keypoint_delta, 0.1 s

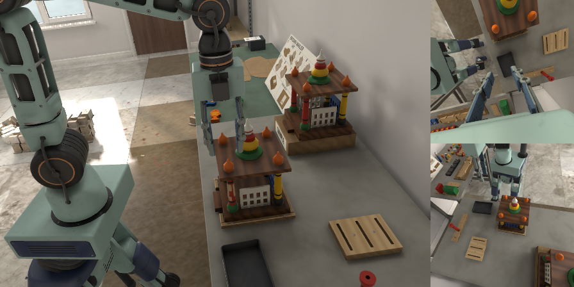R -19 404 601, 0 100 -1, 100 0 7, 48. Base. Camera 765, -6 55 83, 99 10 0

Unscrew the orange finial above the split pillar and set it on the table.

R500531553503499529496499477
